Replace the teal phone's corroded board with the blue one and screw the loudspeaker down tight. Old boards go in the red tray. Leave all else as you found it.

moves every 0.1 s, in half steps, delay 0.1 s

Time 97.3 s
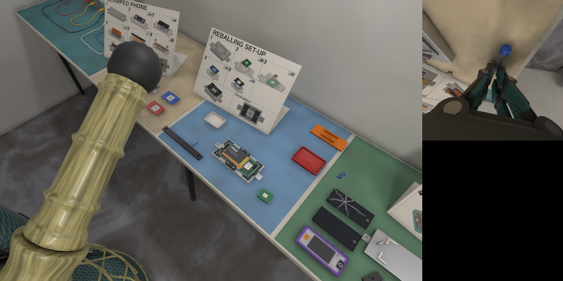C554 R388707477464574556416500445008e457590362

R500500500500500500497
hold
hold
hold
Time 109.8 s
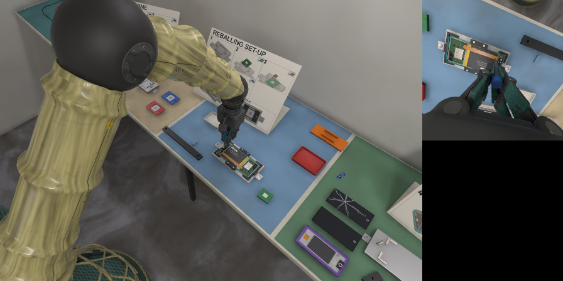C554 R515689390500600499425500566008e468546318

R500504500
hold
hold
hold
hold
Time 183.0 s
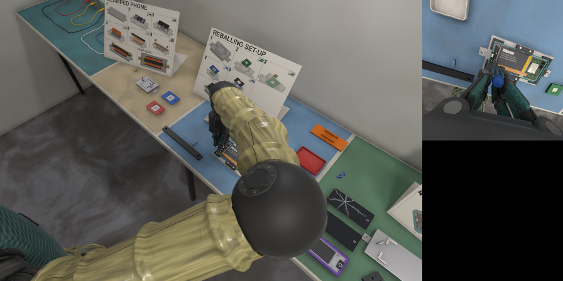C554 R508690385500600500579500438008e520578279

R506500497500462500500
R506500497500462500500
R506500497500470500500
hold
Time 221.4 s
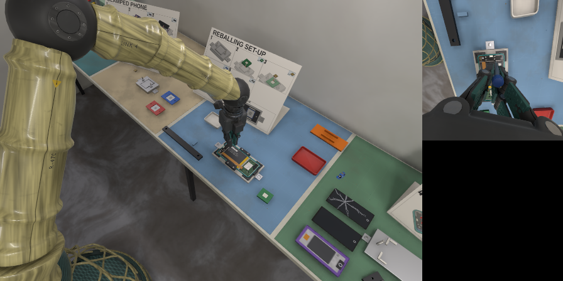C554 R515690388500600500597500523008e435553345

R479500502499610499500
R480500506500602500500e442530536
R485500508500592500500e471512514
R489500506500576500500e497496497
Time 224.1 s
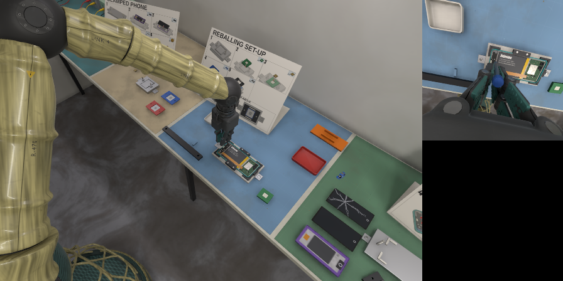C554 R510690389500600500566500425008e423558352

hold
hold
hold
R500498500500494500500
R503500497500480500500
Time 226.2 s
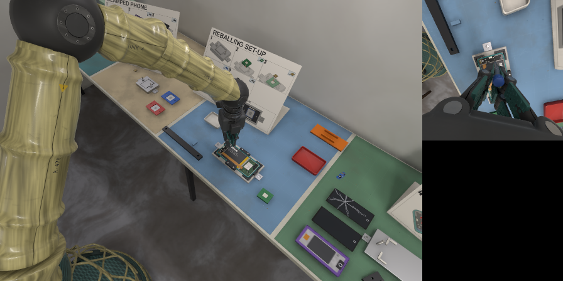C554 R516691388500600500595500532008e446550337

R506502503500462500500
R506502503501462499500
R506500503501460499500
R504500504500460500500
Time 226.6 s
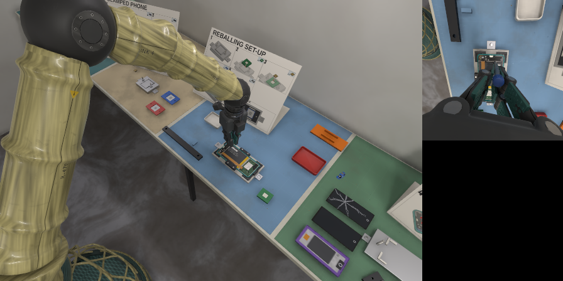C554 R517691389500600500581500558008e452549333

R504500504500462500500
R503502506500462500500
R505500507500462500500
R505500507500462500500
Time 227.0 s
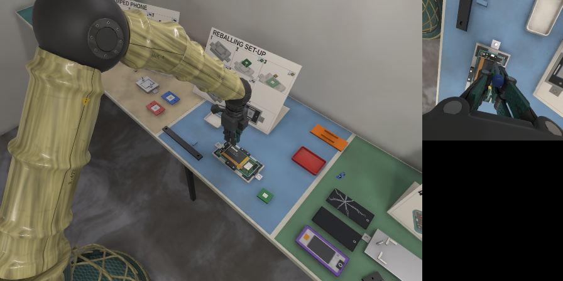C554 R518691390500600499561500579008e457549330

R503502506501462501500
R503502506501462501500
R503500506500462500500
R502500507500462500500
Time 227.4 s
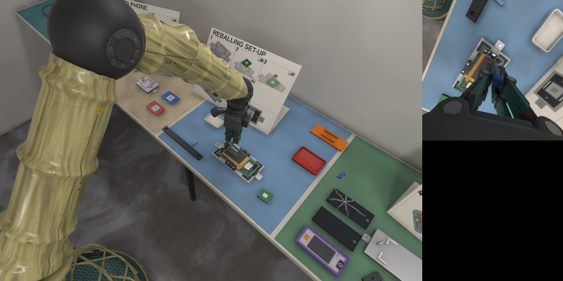C554 R519691391500600499535501594008e463549326

R500502508501462499500
R500502508501462499500
R500500508500462500500
R500502508501462501500
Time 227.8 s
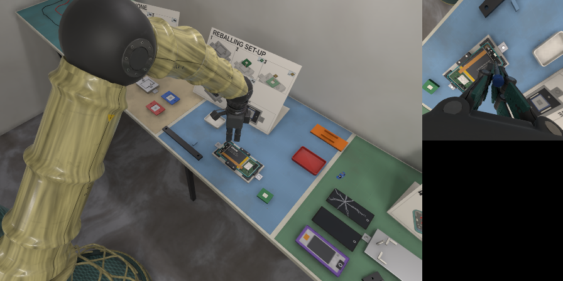C554 R519691393500600499507501600008e468550324

R499502507501460501500
R497502506500462500500
R497502506500462500500
R496502507500462500500
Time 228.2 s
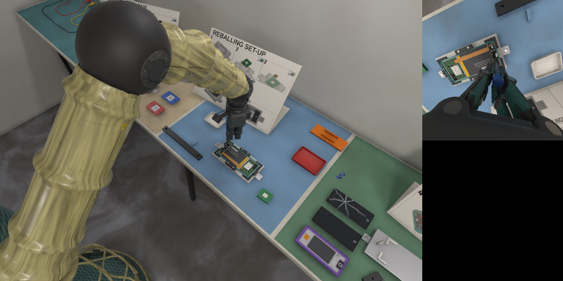C554 R519691395500600499477501597008e473551321

R496500507501462501500
R496500507501462501500
R496502507501462499500
R495502506501462499500
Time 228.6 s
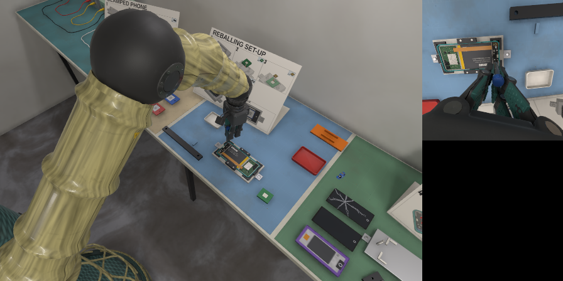C554 R518691396500600500450500587008e477552318

R495500506501462501500
R495500506501462501500
R496502504500462500500
R493502505500460500500
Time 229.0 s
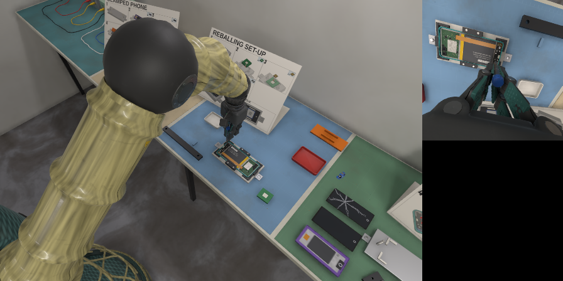C554 R517691397500600500427500569008e481553315

R493500505500466500500
R496500502501482501500
hold
R500500500
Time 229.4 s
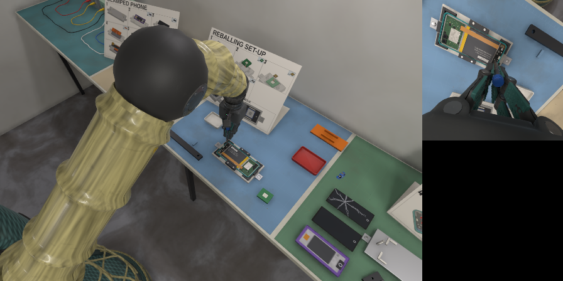C554 R517691398500600500417500556008e484554313

R500500500500500500500
R499500501500496500500
R496502502500480500500
R494502503500466500500
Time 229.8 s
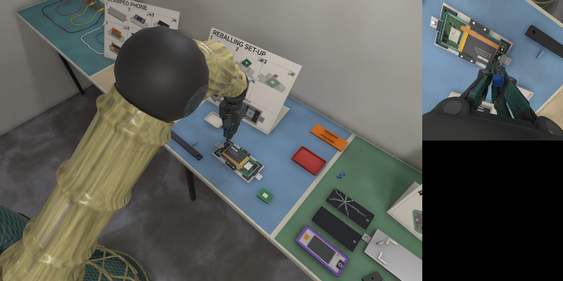C554 R516691398500600500415500553008e484554313

R493502502500462500500
R493502502501462501500
R493502502501462501500
R493502502500462500500
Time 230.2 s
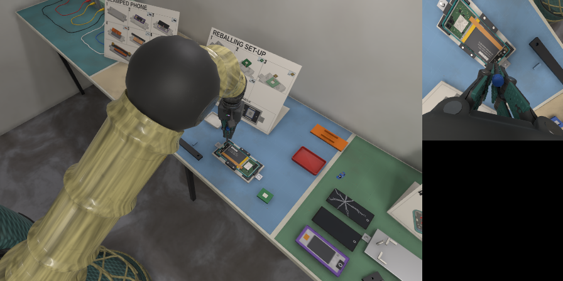C554 R515691398500600500404500527008e488556311

R493502502500460500500
R492502500501460501500
R492500500501462501500
R493502499500462500500
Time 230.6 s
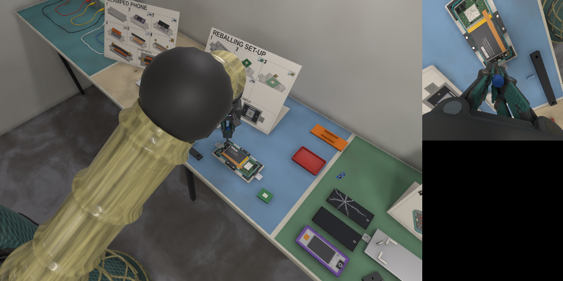C554 R513691398500600500400500495008e493558307

R490502499500460500500
R491502498500462500500
R493502496501462501500
R493502496501462501500
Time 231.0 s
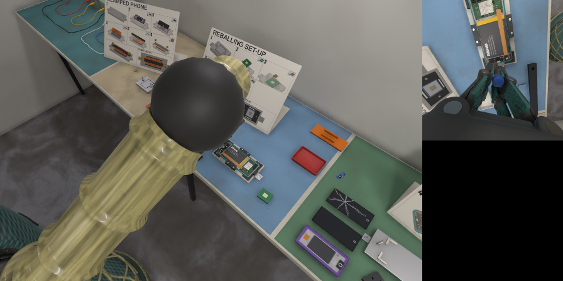C554 R512691398500600500406500466008e496560304

R493502496500462500500
R491502498500462500500
R491502498499460501500
R493502496499462501500
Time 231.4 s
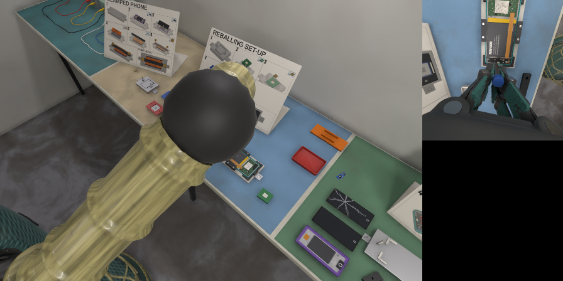C554 R510691397501600500420500440008e500562301

R494502495501462501500
R494500495501462501500
R494502495500462503500
R495502493499462501500
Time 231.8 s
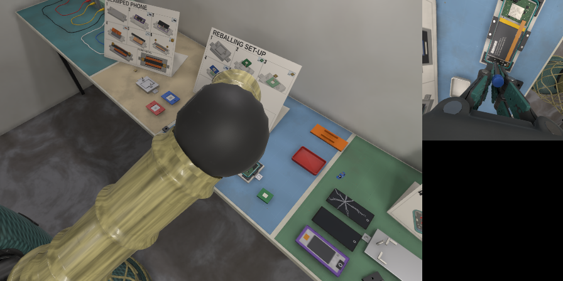C554 R509691396500600500441500420008e503564298

R495502493500462500500
R495500493500462500500
R495500493501462501500
R495500493501460501500
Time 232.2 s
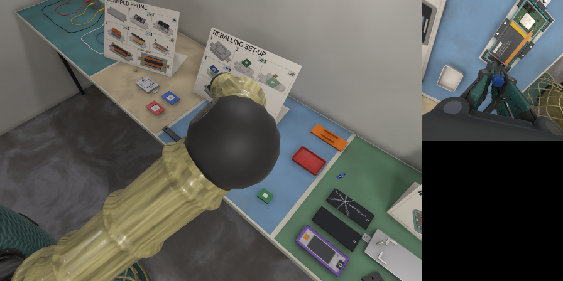C554 R509691395501600500466500406008e507566295

R497500492499462501500
R498500493499462501500
R498500493500462500500
R500502492500462500500
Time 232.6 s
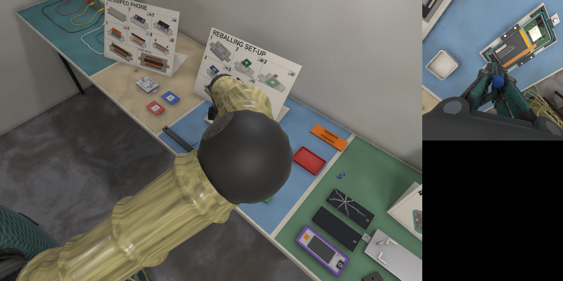C554 R508691393500600500495500400008e510569291

R500500492500462500500
R501502493499462501500
R501502493499462501500
R501502493500462500500
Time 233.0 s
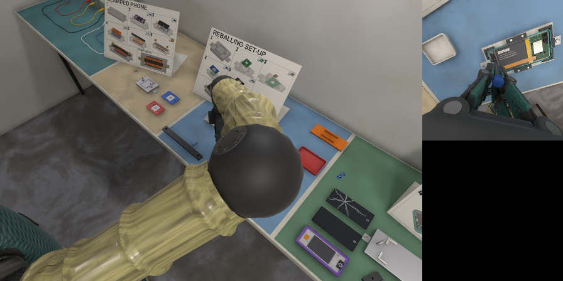C554 R508691392500600500524500403008e513572288

R501500493500462500500
R501502493500462500500
R503502494499460501500
R504500493499460501500
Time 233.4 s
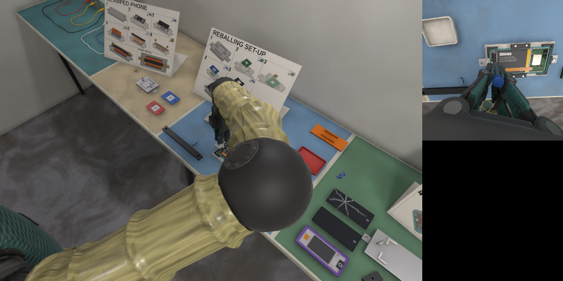C554 R509691390500600500552500414008e516575285

R504500493500462500500
R503502494500462500500
R504500496500462500500
R506500497500462500500
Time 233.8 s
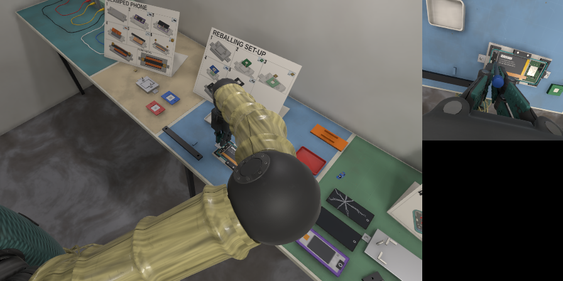C554 R510691389500600500574500433008e519578282

R507500495499462501500
R507500495499462501500
R506500497500462500500
R504502498501466499500
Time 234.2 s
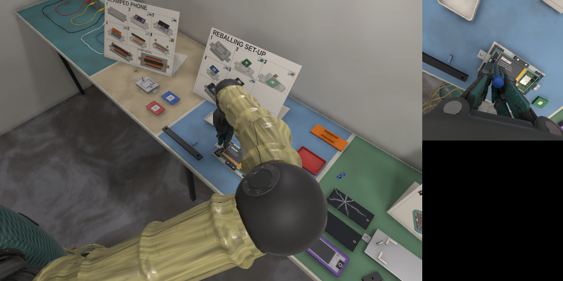C554 R512691388499600500590501457008e521581280

R501502499
R500500500499496499500
hold
hold
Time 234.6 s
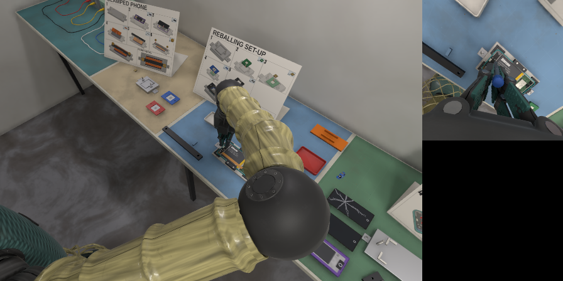C554 R512691388500600500594500465008e522581280

R501500499500492500500
R503500497500482500500
R503500497500478500500
R503498500500480500500
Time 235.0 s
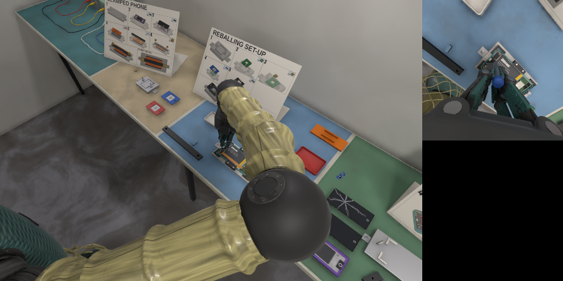C554 R512691388500600500597500475008e522583278

R501498501500480500500
R500498500499480499500
R499500499499482499500
R499500499500484500500e508512494
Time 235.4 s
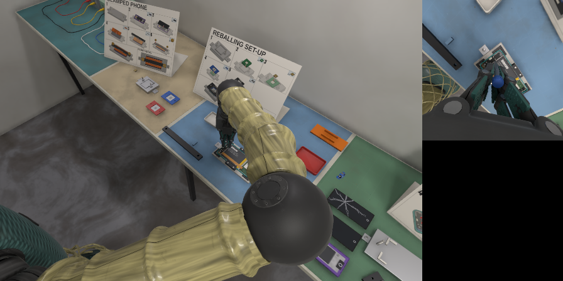C554 R513690388500600500599500489008e523584278

R497500497500486500500
R497498497500488500500
R496496499500492500500
R496496499500494500500
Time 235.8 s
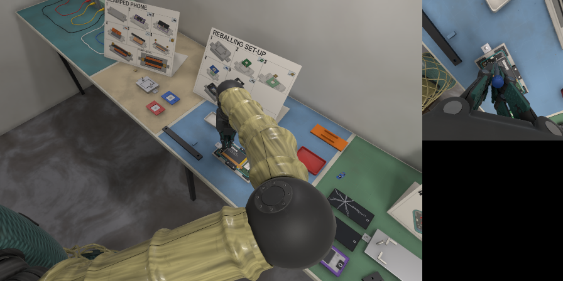C554 R512690387500600500600500498008e524585277

R497496500
R497496500500506500500
R490496502500542500500
R483498504500580500500
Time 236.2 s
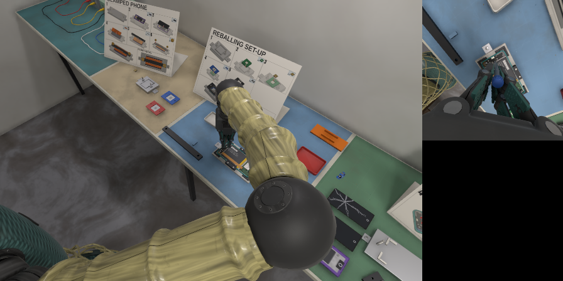C554 R512690387500600500599500487008e523583278

R480498506500600500500e474464522
R483498509500604500500e471464525
R486498512500606500500e467460532
R488498516499610499500e462456538
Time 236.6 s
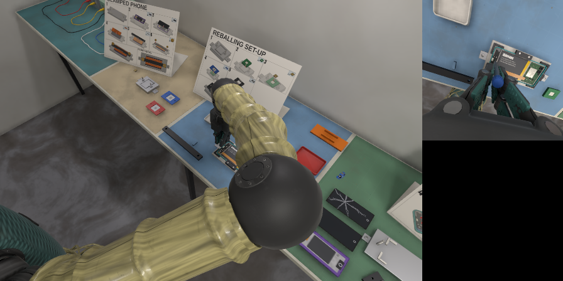C554 R508690389500600500562500421008e517575283

R490498520499612499500e458456543
R494498521500612500500
R501498520500610500500
R504500520499610499500
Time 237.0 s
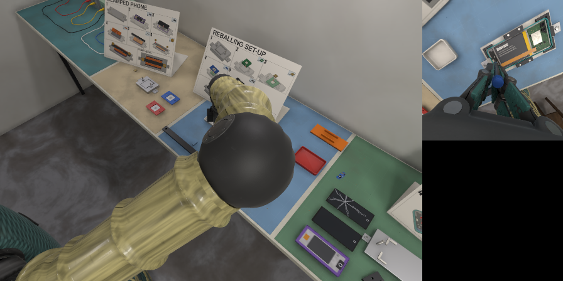C554 R507690393499600500482500402008e507566293

R508500521500610497500e447464546
R511498518501610499500
R516498512500610500500
R520498510500612500500
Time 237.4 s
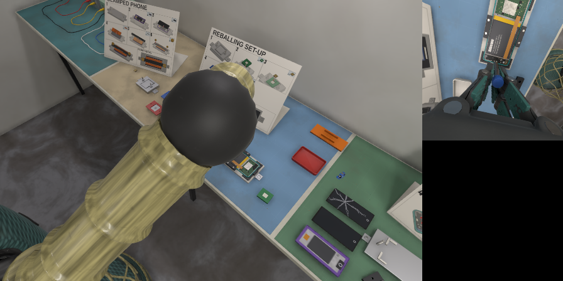C554 R510690397500600500415500447008e495558303

R519498509499610499500
R519498503499610499500
R520498499500610497500e445478542
R520500494499610499500e448482539
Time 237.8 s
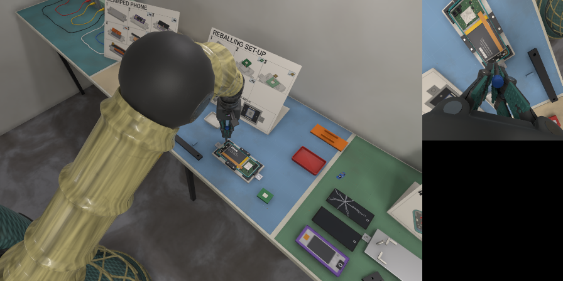C554 R514690398500600500404500528008e483553313

R518500489500610500500
R515500487500610500500
R512498484499612499500
R509498481499610499500
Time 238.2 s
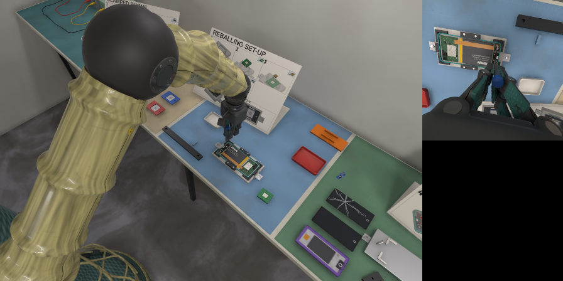C554 R518690395500600500457500590008e470550322

R503500481499610499500
R502500480499610499500
R498500482499610499500
R492498482499610499500
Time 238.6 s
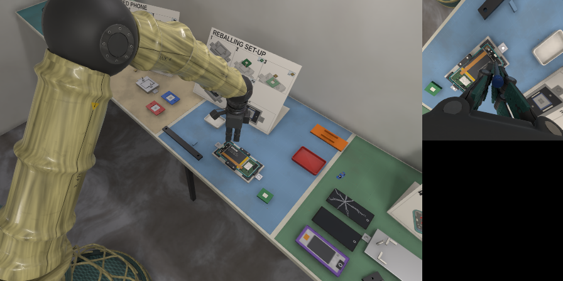C554 R518690391500600500538500593008e456549331

R488498484499610499500e432506541
R485500486500610500500e432510541
R484500488500612500500e426518548
R481500494499610499500e421524550
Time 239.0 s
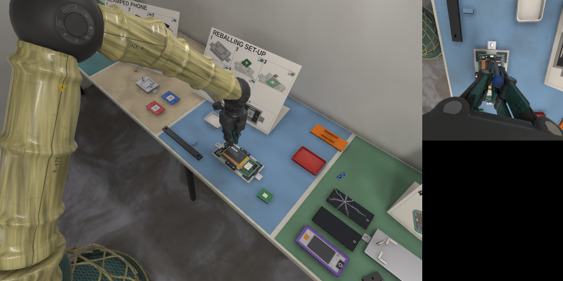C554 R516690388499600500594500534008e440551341

R479500499499610499500
R480500501499610499500
R483500504499604499500
R483500509500596500500e461520524
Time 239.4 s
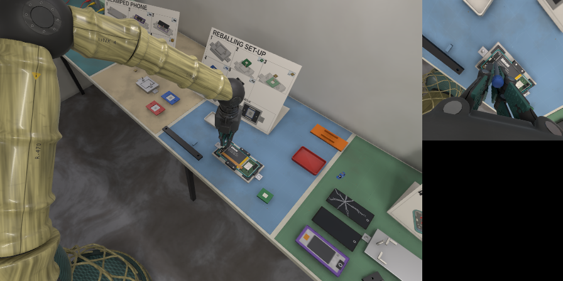C554 R512690388500600500589500455008e424559352

R486500509500578500500e489502503
R496498502500544500500e499498499
R499500501
hold
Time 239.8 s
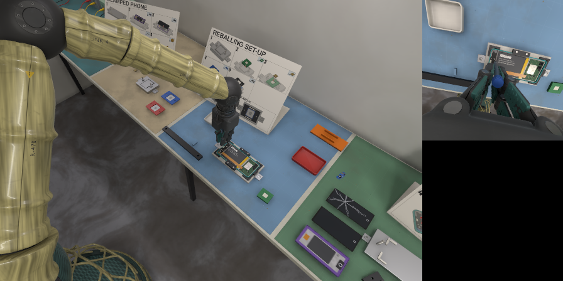C554 R510690389500600500566500425008e422559352

hold
hold
hold
R499500499
hold
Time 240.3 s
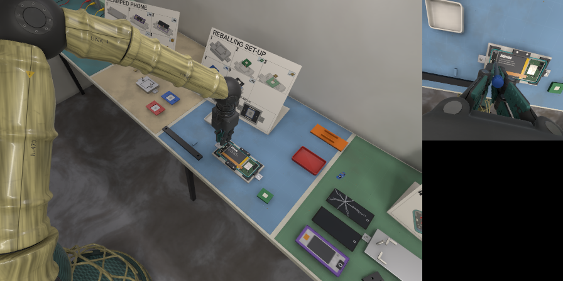C554 R510690390500600500567500425008e422559352

hold
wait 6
R499500501
hold
hold
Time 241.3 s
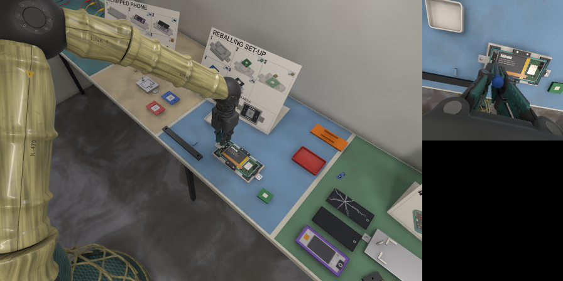C554 R510690390500600500567500426008e422559352

hold
R500500497500496500500
R503500497500480500500
R504500496500466500500
R506500497500462500500
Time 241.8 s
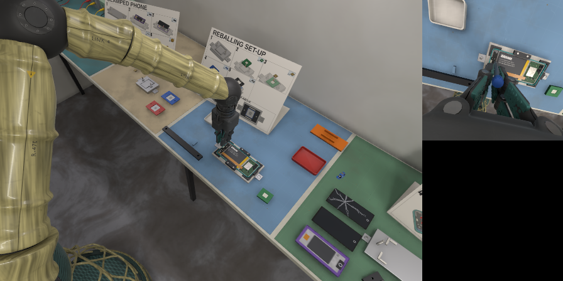C554 R510690389500600500576500435008e425558351

R507500495500462500500
R506500497500462500500
R504500496500462500500
R506500497500462500500
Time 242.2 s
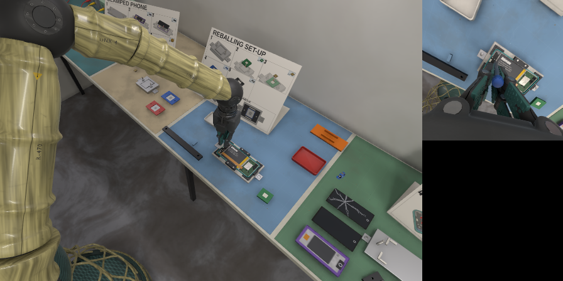C554 R512690388500600499592500460008e430555347

R506500497501462501500
R508500497501462501500
R508500497500460500500
R508500500500460500500
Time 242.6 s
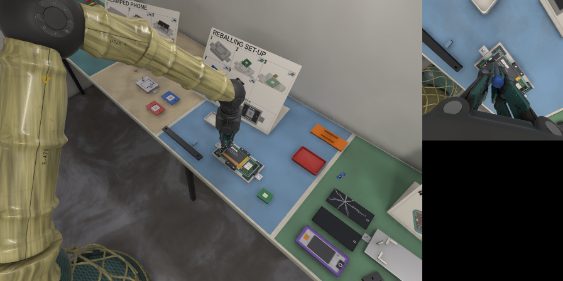C554 R513691388500600500599500488008e436552343

R508500500500462500500
R509500502501462499500
R509500502501462499500
R506500503500462500500
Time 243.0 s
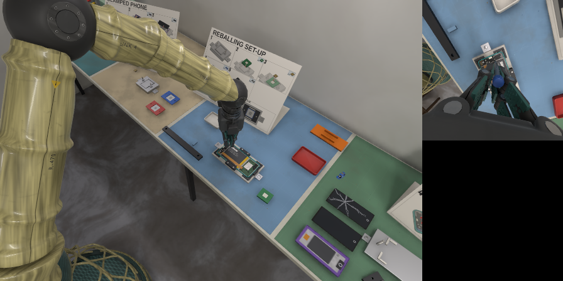C554 R515691388500600500598500518008e442551339

R506502503500462500500
R506502503500462500500
R506500503500462500500
R506500503500462500500
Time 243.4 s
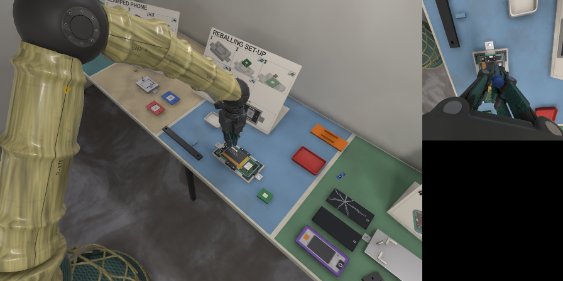C554 R516691388500600500589500545008e448550336

R506502503501462499500
R506502503501462499500
R506500505500462500500
R506500505500462500500
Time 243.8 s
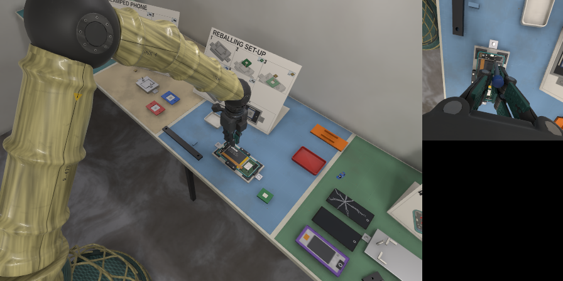C554 R518691389500600500572500569008e454549332

R505502507500462500500
R505500507500460500500
R505500507500462500500
R502502507501462501500
